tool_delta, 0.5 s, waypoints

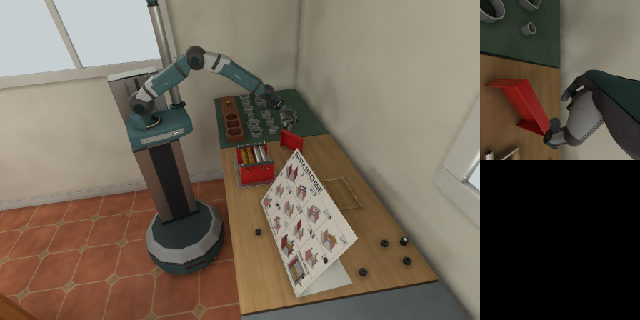R 218 717 1151, 28 85 -45, 74 11 67, 23, tips 16 21 107, 17 73 108, 6 44 74. Base. Camera 865, -5 62 78, 100 8 0

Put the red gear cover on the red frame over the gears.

R523498544501502503500t500500500i500500500m500500500 B500500500
